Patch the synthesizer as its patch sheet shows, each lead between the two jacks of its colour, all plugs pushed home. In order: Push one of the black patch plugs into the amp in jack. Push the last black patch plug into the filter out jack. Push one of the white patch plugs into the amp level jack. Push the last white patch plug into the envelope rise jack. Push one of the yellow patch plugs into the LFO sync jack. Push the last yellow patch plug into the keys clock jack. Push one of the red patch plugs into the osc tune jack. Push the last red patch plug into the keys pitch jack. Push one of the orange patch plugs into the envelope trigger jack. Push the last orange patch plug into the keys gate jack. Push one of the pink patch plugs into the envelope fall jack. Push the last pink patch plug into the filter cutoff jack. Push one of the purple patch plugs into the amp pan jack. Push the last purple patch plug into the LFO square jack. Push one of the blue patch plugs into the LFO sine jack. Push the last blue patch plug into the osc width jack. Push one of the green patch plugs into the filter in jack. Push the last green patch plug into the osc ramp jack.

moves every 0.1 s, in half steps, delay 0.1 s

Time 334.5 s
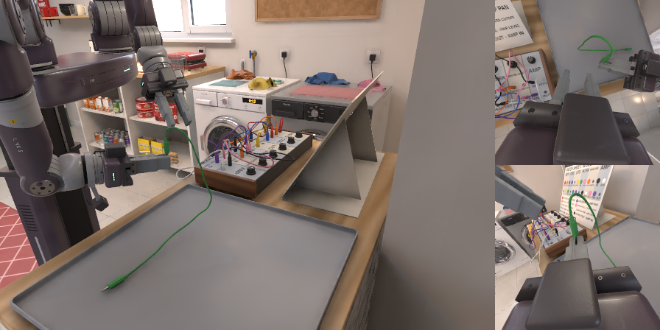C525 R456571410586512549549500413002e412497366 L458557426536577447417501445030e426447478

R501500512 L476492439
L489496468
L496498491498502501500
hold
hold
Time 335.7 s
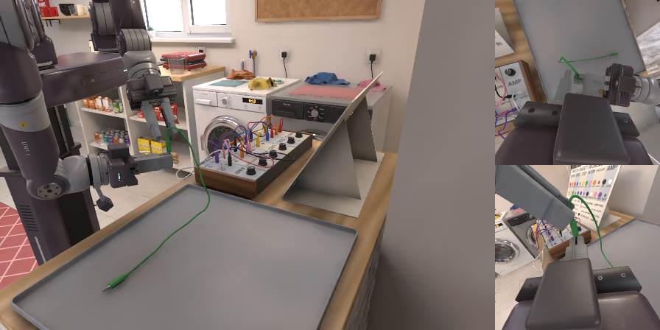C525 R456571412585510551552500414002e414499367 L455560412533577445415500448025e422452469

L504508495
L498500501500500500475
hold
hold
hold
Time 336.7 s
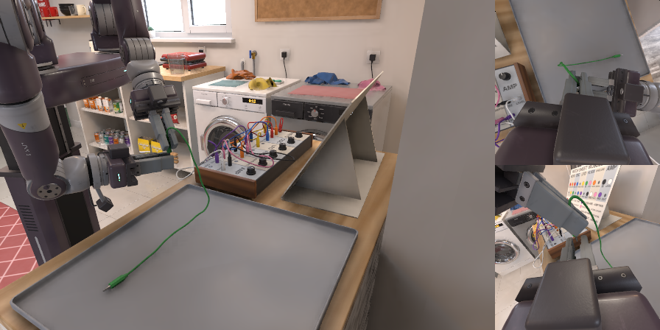C525 R456571412585510552552500414015e414499367 L457563409533577445415500448009e424456467

R478494486492516503500 L515496514
R459488473483530504500 L529494531499498498500
R462486471462532512500 L535496549499494498500
R474488477442524522500 L531500561499490498500
R483490480433514531500 L527506572500486500500
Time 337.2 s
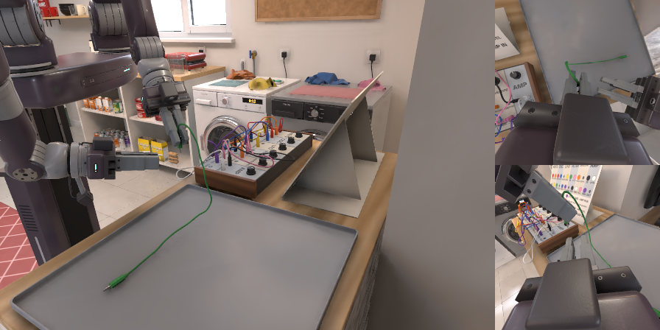C525 R450570406592524532536486408015e405494365 L463563416535576446416500446009e427455470

R488492479432504536540 L522508575500482500500
R491492477434496538540 L519508575500480500500
R493490476435488539540 L516510574500480497500
R494488475436484541511 L515510576500478497500
R496488474437482543500 L515508576500478500500
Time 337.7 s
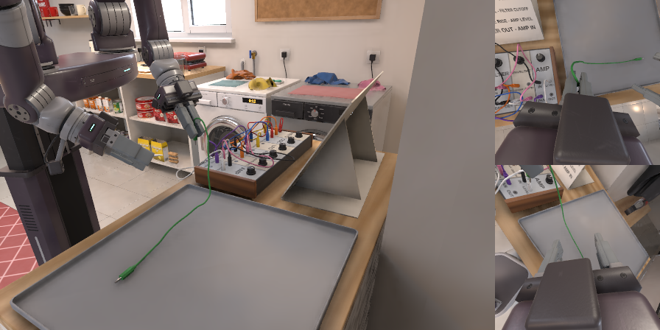C525 R447567400578563507548449429065e410468377 L468565434543576452426500433009e432454476

R497488472439480546500 L515508576500478500500
R498486467446480551500 L516510577502478499500
R501482457460484561500 L516510577500478497500
R502478454475492565500 L514508571499482498500
R502480469492496550500e500462542 L510506552500486500500e524506510
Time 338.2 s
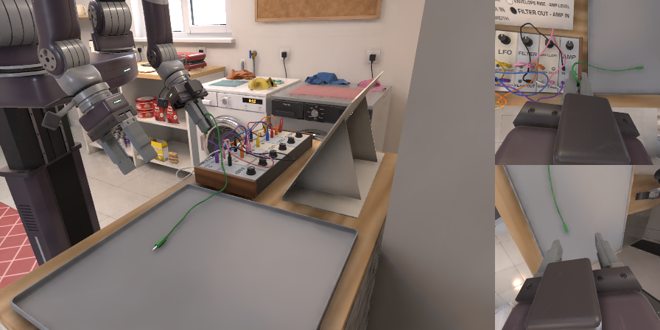C525 R446564391543589483581454463065e418446400 L472568454552576461440500420009e436455481

R502486486505496531500 L505504531
R502490489510496520500 L502502520502496499500
R499492488508496519500 L501502519499496498500
R502490489507496517500 L502500520499496498500
R499492488507496517500 L504500522500496500500
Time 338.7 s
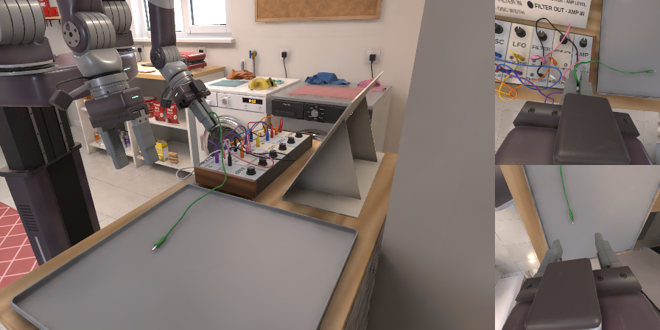C525 R447562386520597488591477465065e418439404 L474569461554576464445500417009e440456484

R495494486507496517500 L504502522500496500500
R498494487510494517500 L504502522500494500500
R500490486513494518500 L503502525
R500490486514494520500 L503500525500496500500
R500492490 L500500517
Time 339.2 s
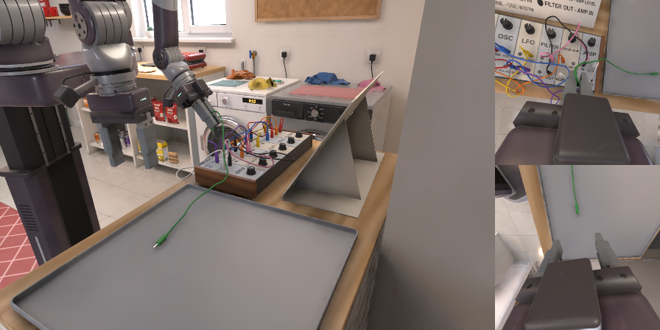C525 R447560383504600498595496468065e421439400 L476570467555576466448500415009e443457486

hold
R498498501498500501500
hold
hold
hold
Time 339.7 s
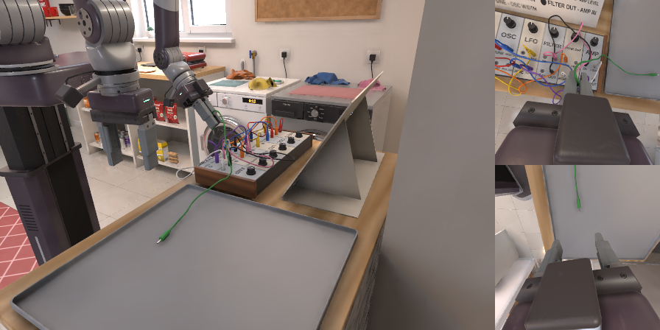C525 R447560382500600500595500469065e422440399 L476570468556576466448500414009e443457487

hold
hold
hold
hold
hold
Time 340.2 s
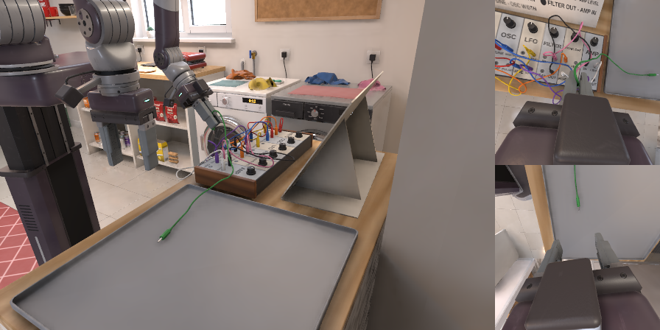C525 R447560382500600500595500469065e422440399 L476570468556576466448500414009e443457487

hold
hold
hold
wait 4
R502526506500502500461
R507558510
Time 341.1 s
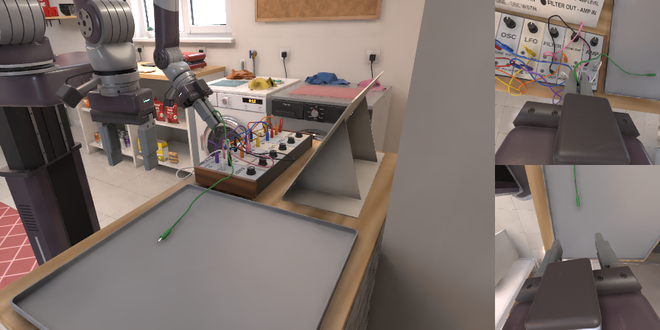C525 R447560382500600500595500469065e422440399 L476570468556576466448500414009e443457487

R510584515500504500500
R513594515499504498500
R512600516499504498500
R512596516499504498500
R508576514500504497500
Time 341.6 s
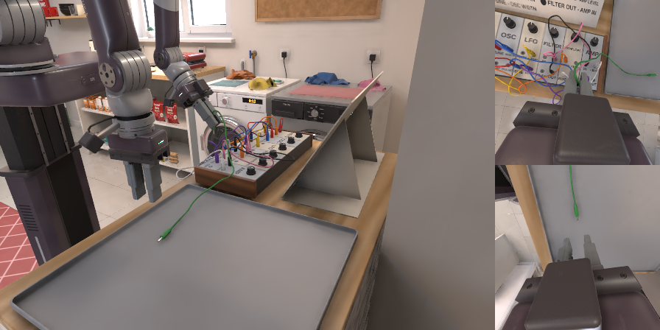C525 R450581384499600500594501466026e434456394 L476570468556576466448500414009e443457487

R505550511
R502524506
hold
hold
hold
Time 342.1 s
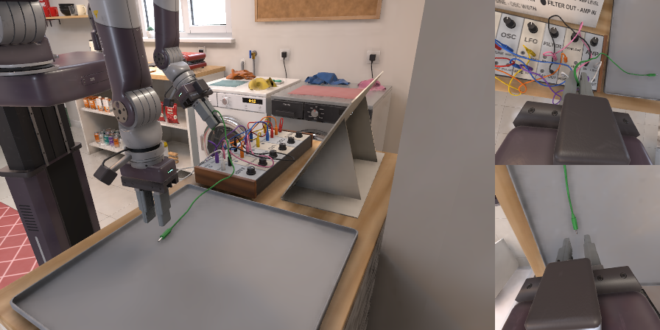C525 R452593386500600501594500465026e439467393 L476570468556576466448500414009e443457487

hold
hold
hold
hold
hold
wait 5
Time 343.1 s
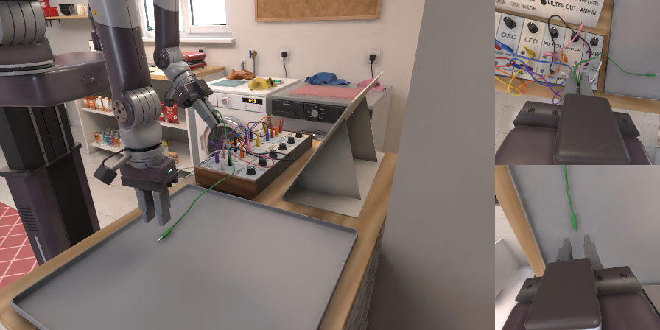C525 R452593386500600501594500465026e439467393 L476570468556576466448500414009e443457487

R495518496500500500489
R493538493
R491544491
R493538493
R495532496
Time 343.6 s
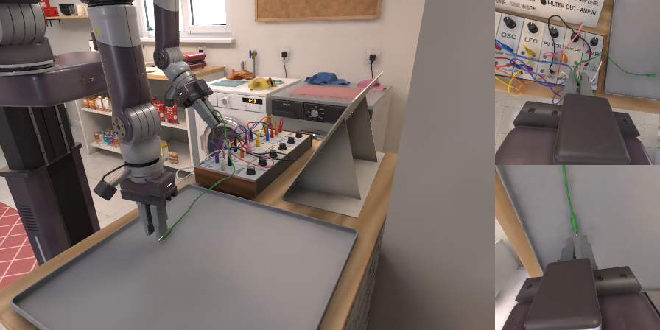C525 R451600384500600501594500465015e439473391 L476570468556576466448500414009e443457487

R496526501
R497516502
R500508503
hold
hold
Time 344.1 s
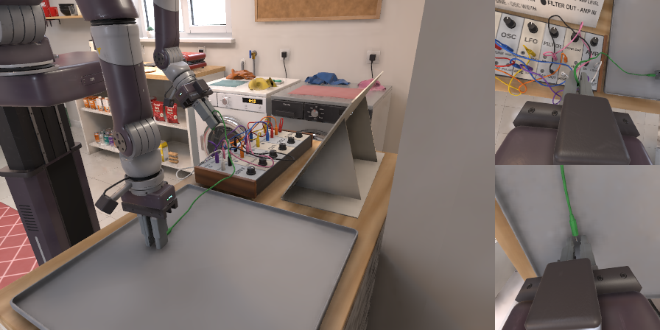C525 R451606384500600501594500465015e440479390 L476570468556576466448500414009e443457487

R497498502500502500485
hold
hold
hold
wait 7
R501462512499496498500
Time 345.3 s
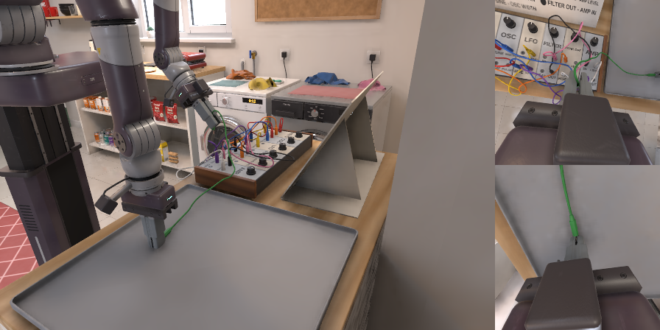C525 R450606384500600501593500464002e440479389 L476570468556576466448500414009e443457487

R502424523498492497500
R504396539491488487500
R504390554486488473500
R508398573490488455500
R512416592504490440500 L501498504
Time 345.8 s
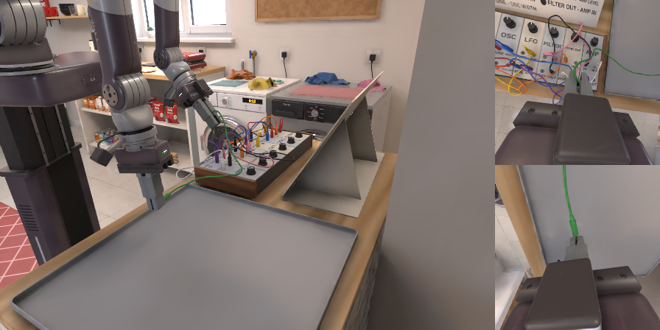C525 R452585392514599493595484472002e436461398 L476570468556576466448500414009e443457487

R512438599522498435500 L517496507
R513456597541506436500 L537494510
R511468588554510444500 L553490516
R509474582561512451500 L561490520
R508476576565512456500e520590424 L562488522e512496523
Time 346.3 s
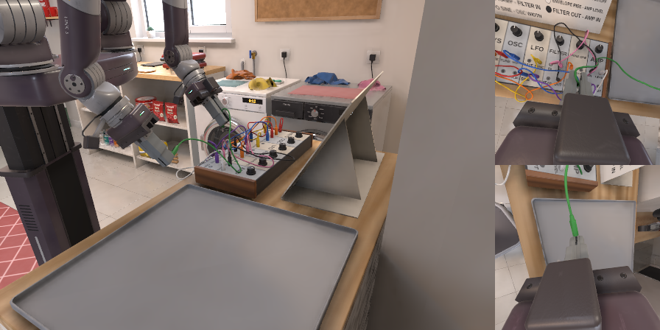C525 R455572415561578514575449458002e430458401 L484569470555576466448500414009e447456492

R504478571566512462500e519604427 L561490523e521500532
R503482566569508465500e510610441 L562492525e525504531
R505484568571504469500 L562500525e529510526
R505484568572496473500 L554514523
R503486569571488479500 L542532524
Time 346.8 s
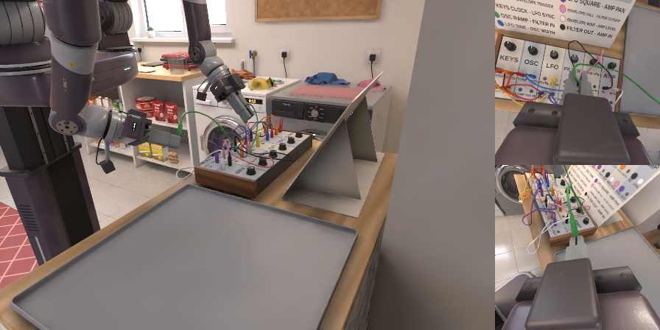C525 R457568432581540544557465426002e433482387 L501568476555576466448500414009e453456501

R503492569570478484500 L521550519
R503496569566472489500 L500558514
R501498560548472495500 L491548509
R499500550528478497500 L490530507
R497500530512488499500 L491514504
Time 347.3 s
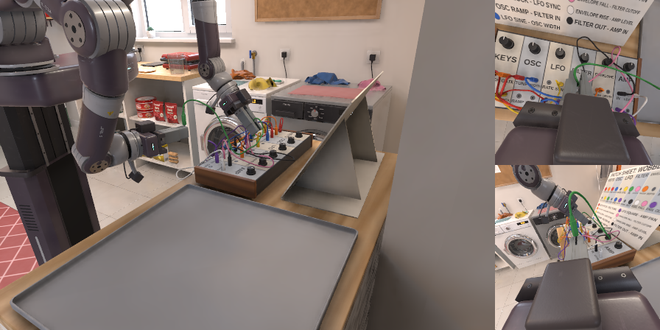C525 R459567448571502570570498429002e439503391 L504581479556576466448500414009e460467503

hold
R497498502
L500498500502500499500
hold
hold
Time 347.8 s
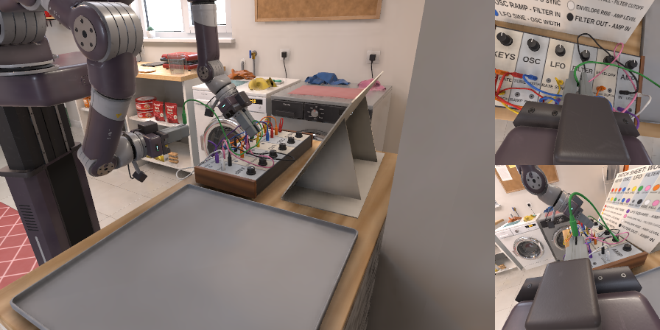C525 R459567451569500572572500431002e441505395 L504582479556576467448500414009e460469502

hold
hold
hold
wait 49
L498514501
L498526501
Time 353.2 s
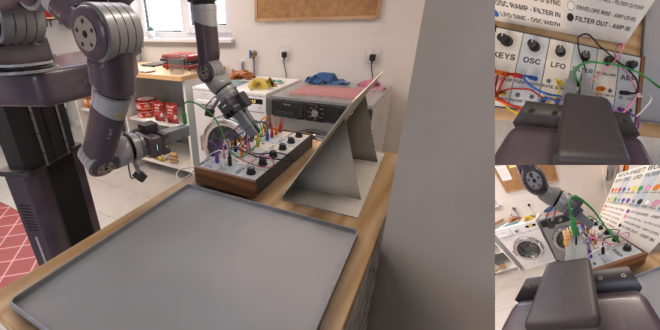C525 R459567451569500572572500431002e441505395 L504582479556576467448500414009e460469502

L498530501
L498522501
L496520501
L496518501
hold
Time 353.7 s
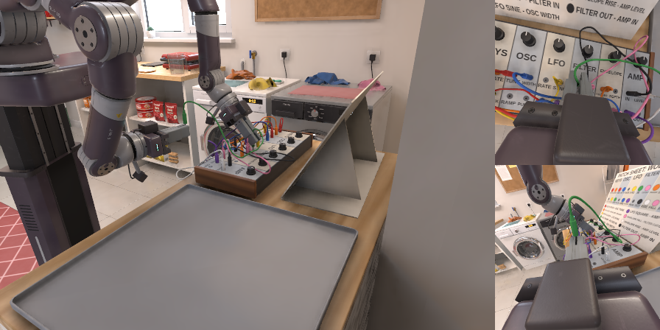C525 R459567451569500572572500431002e441505395 L504589479556576467448500414009e462475502

hold
L498504501
hold
L498504501
L498510501
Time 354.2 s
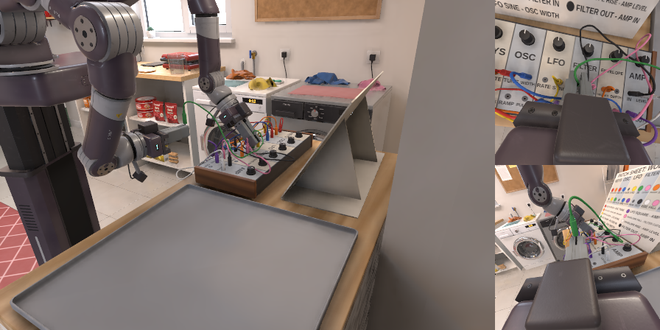C525 R459567451569500572572500431002e441505395 L504590479556576467448500414009e463477502

L497516502
L497522502
L497524502
hold
L497512502
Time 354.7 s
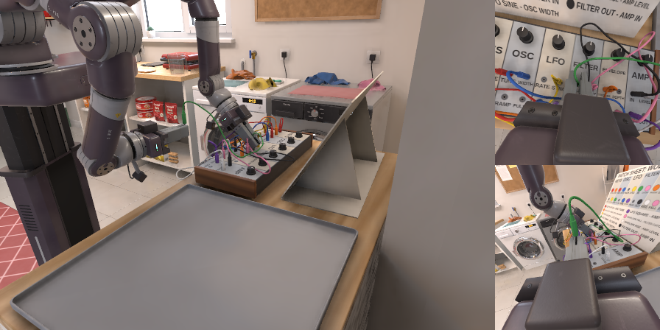C525 R458567451569500572572500431002e441505395 L504592479557575466448500414009e463479502

L497504502
L497496502
L497494502
L497492502
hold
hold
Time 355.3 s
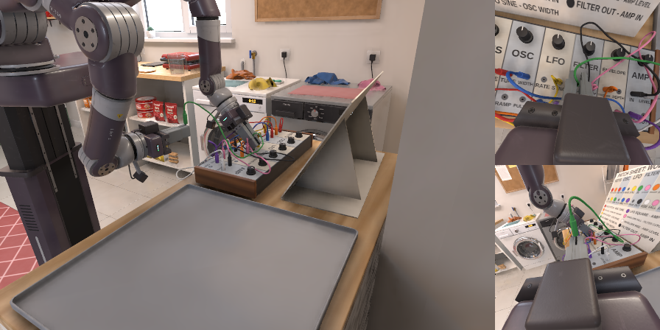C525 R459567451569500572572500431002e441505395 L504592479556576467448500414009e463479502

hold
L497504502
L497512502
hold
hold
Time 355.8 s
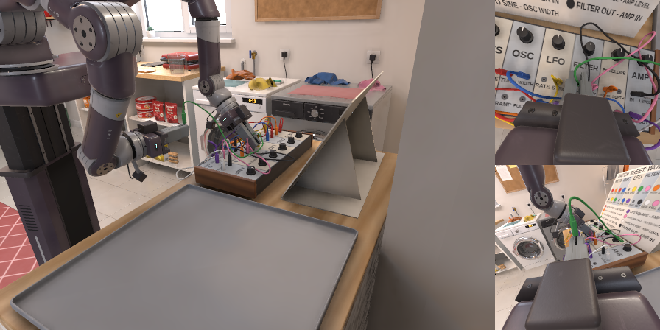C525 R458567451569500572572500431002e441505395 L504592479557575466448500414009e463479502

L497506502
L497500502501500502510
L497500502501500502509
L497500502500500500500
hold
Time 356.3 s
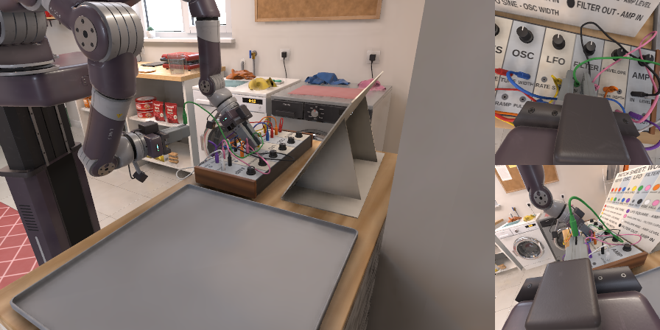C525 R459567451569500572572500431002e441505395 L504592479556576467448500414018e463479502

hold
L497498500
hold
hold
hold
hold
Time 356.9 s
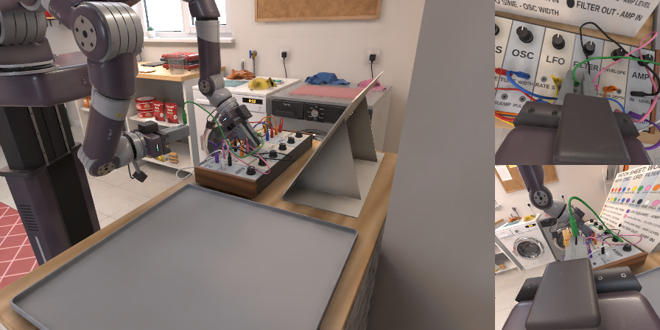C525 R459567451569500572572500431002e441505395 L504592479556576466448500414018e463479502

hold
hold
hold
hold
hold
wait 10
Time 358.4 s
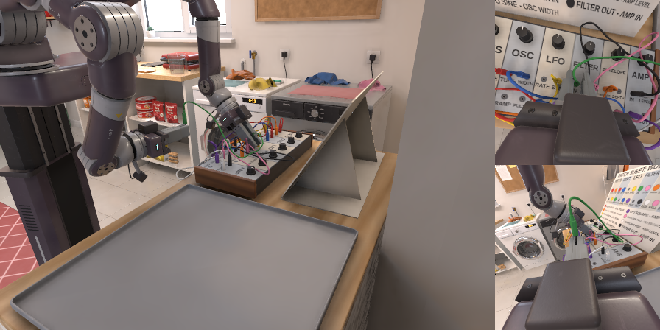C525 R459567451569500572572500431002e441505395 L504592479556576466448500414018e463479502

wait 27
L495494503
L479472512
L459448522
L437426523500504500500
L423418513500506500500
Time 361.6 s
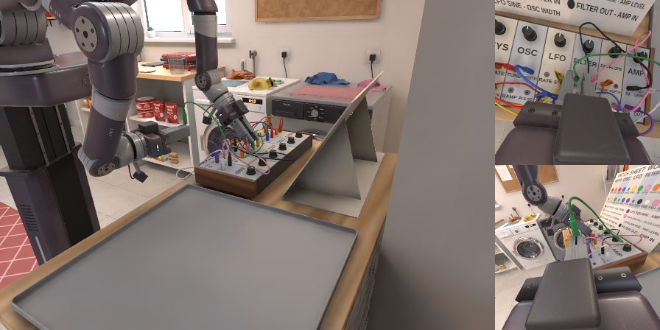C525 R459567451569500572572500431002e441505395 L500587481556576466448500414018e461473503

L414418490500510500500
L410426466501512502512
L409434449501514502500
L410440439498514501500
L409442435498516501500
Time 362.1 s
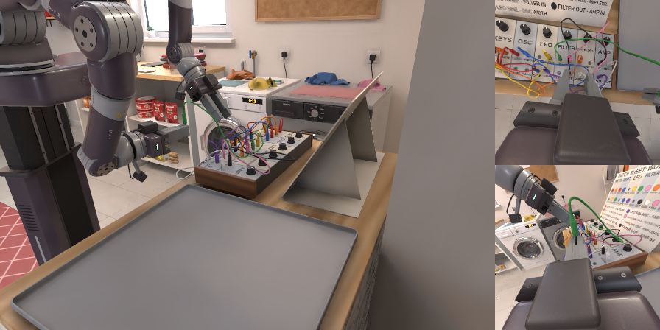C525 R459567451569500572572500431002e441505395 L478567478553576463441501419030e448453499

L409442435498514501500
L414442429498514501500
L425450423500512503500
L453468428
L480484445498506501500
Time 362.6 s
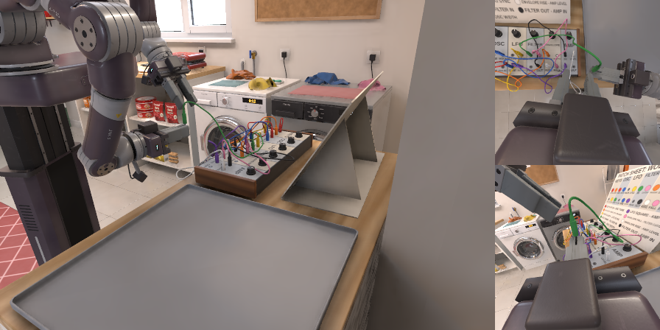C525 R458567451569500572572500431002e441505395 L457553460548577457433501426030e425439489

L498494470
L500498490
hold
L497498502500500500500
hold
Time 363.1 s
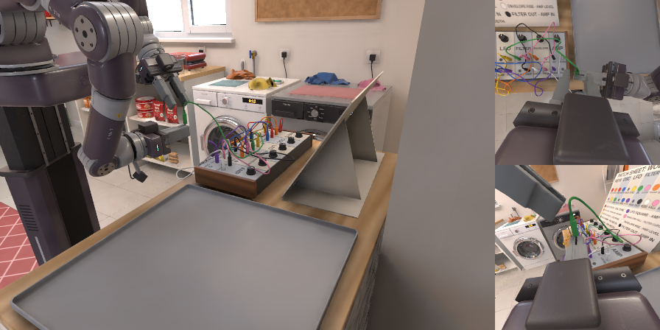C525 R459567451569500572572500431002e441505395 L455551452546577456431500428030e422438486

hold
L498498501
L502502499500500500495
L513522488
L526540479
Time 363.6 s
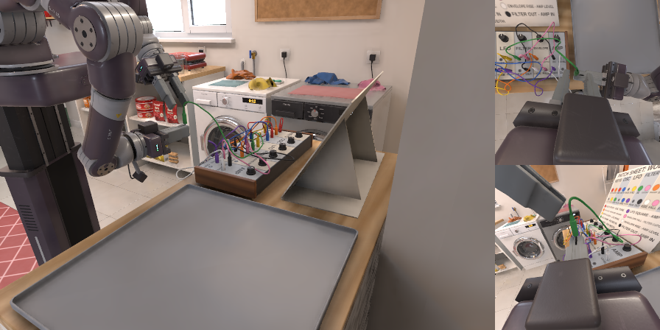C525 R459567451569500572572500431002e441505395 L455551452546577456431500428025e422438486

L525538480
L513522488
L503508498
L497500502499500498475
hold
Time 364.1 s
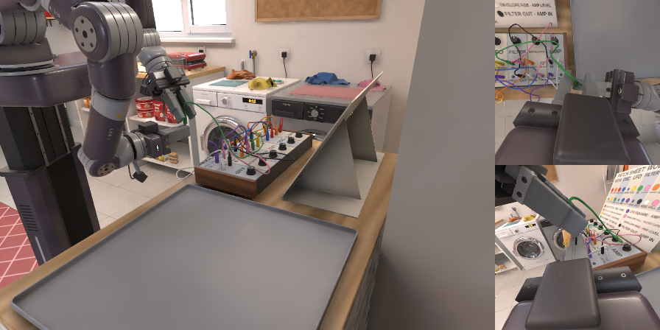C525 R459567451569500572572500431002e441505395 L460559448546577456431500428025e427445481

hold
hold
R501500502500500500513
R498498501
R497498502
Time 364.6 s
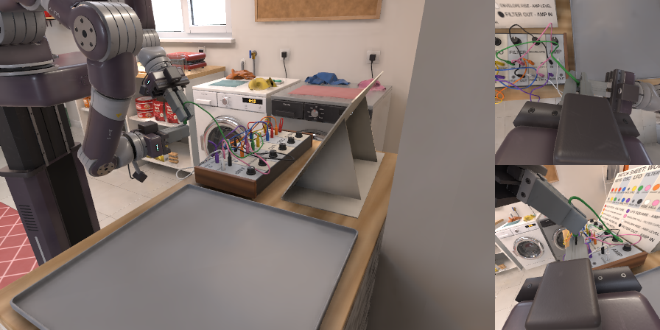C525 R459567451569500572572500431013e441505395 L460559448547577456431500428010e427446481

hold
R497498502 L503498508
R490494493 L525496531
R479490481 L550492560500498500500
R470488472 L572494584500496500500
